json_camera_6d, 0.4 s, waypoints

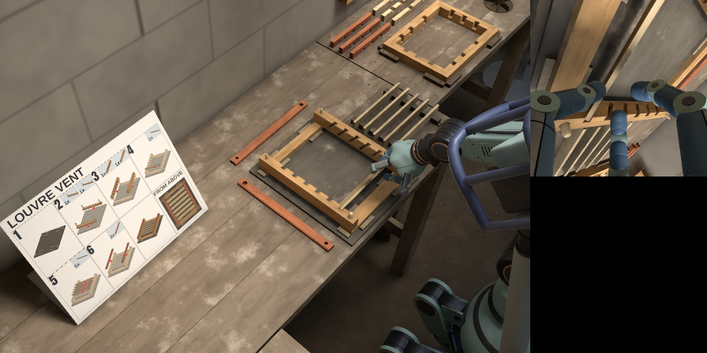R 293 -19 1500, -40 23 89, -61 -78 -8, 28, tips 0 -23 146, 19 11 146, -19 11 147. Base. Camera 1260, 0 -62 -78
{"arm": {"position": [0.293, -0.019, 1.500], "rotation": [-0.677, 0.576, -0.458, -0.615, -0.785, -0.079], "gripper": 0.028, "thumb": [0.000, -0.023, 0.146], "index": [0.019, 0.011, 0.146], "middle": [-0.019, 0.011, 0.147]}, "base": [0.000, 0.000, 0.000]}

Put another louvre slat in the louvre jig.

{"arm": {"position": [0.379, -0.129, 1.574], "rotation": [-0.688, 0.622, -0.374, -0.692, -0.717, 0.082], "gripper": 0.029, "thumb": [0.000, -0.022, 0.147], "index": [0.019, 0.011, 0.146], "middle": [-0.019, 0.011, 0.147]}, "base": [0.000, 0.000, 0.000]}
